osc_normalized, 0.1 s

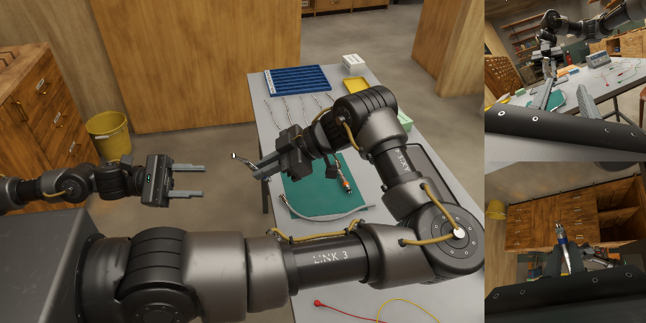R 393 -418 1016, 19 79 -58, -98 13 -15, 15. L 371 -285 1024, -24 -97 7, -83 17 -53, 44. Camera -182 -376 1542, 76 -1 -65, -8 -99 -8

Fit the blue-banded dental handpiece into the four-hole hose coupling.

[-0.075, 0.067, 0.053, 0.075, -0.085, 0.130, 1.00, -0.002, -0.007, 0.014, -0.009, 0.003, -0.039, 0.27]
